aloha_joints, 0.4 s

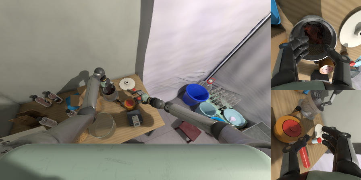R joints 25 37 -66 91 -5 -4 69, 559 -1 152, 55 72 -41, 61 -1 79, 34, tips 0 -27 145, 23 25 146, 0 25 147, -23 25 147. L joints 34 3 9 58 -26 -88 141, 662 265 124, 7 -5 -100, 56 -82 8, 42, tips 0 31 145, 23 -29 146, 0 -29 147, -23 -29 146. Torso joints 933. Base. Head 0 54. Camera 129 0 849, 58 0 -82, 0 -100 0
[0.588, 0.048, 0.158, 1.015, -0.447, -1.533, 2.462, 0.34, 0.000, 0.031, 0.145, 0.023, -0.029, 0.146, 0.000, -0.029, 0.147, -0.023, -0.029, 0.146, 0.436, 0.641, -1.145, 1.592, -0.090, -0.075, 1.200, 0.27, 0.000, -0.027, 0.145, 0.023, 0.025, 0.146, 0.000, 0.025, 0.147, -0.023, 0.025, 0.147, 0.933, 0.000, 0.000, 0.000, 0.000, 0.951]

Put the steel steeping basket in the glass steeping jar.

[0.616, 0.069, 0.130, 0.863, -0.403, -1.420, 2.428, 0.34, 0.000, 0.030, 0.145, 0.023, -0.030, 0.146, 0.000, -0.029, 0.147, -0.023, -0.029, 0.146, 0.436, 0.641, -1.145, 1.592, -0.090, -0.075, 1.200, 0.27, 0.000, -0.027, 0.145, 0.023, 0.025, 0.146, 0.000, 0.025, 0.146, -0.023, 0.025, 0.147, 0.933, 0.000, 0.000, 0.000, 0.000, 0.951]
